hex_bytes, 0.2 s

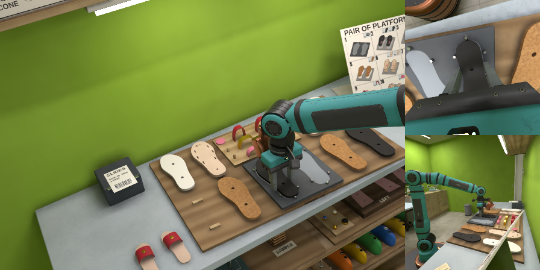R 118 886 953, -1 100 0, -88 0 -48, 50. Camera 1746, -8 58 81, 99 13 0

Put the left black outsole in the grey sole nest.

7F781080E800800800A36
